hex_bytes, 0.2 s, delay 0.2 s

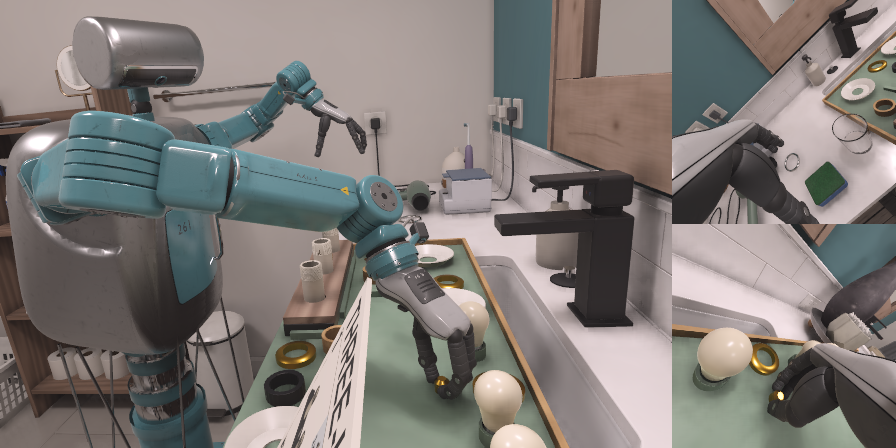R 95 335 455, 0 100 0, 53 0 -85, 11, tips 15 33 124, 24 59 125, 6 59 125. L -3 142 1178, 0 100 0, -99 0 11, 96, tips 15 12 123, 21 -106 124, 4 -106 125. Base. Camera 368, -3 28 96, 100 9 0

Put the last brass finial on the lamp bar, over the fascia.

80B7A863C7F77E97CAFFF800800800800800800800800800800800800800800800000800800800800800800800800800800800800
